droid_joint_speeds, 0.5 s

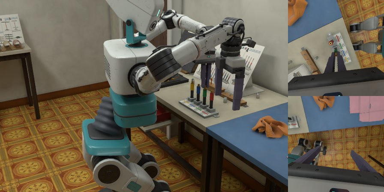R joints 13 118 12 111 126 -102 25, 306 -405 243, 0 0 -100, 0 -100 0, 128. L joints 117 14 -101 94 -64 84 -14, 411 9 134, 0 0 -100, -100 1 0, 10. Torso joints 193. Base. Camera -241 -1393 718, 22 90 -39, 97 -24 -2

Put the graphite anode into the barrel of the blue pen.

[0.00, 0.00, 0.00, 0.00, 0.00, 0.00, 0.00, 0.00, 0.00, 0.00, 0.00, 0.00, 0.00, 0.00, 0.00, 0.83, 0.000, 0.000, 0.000, 0.000]
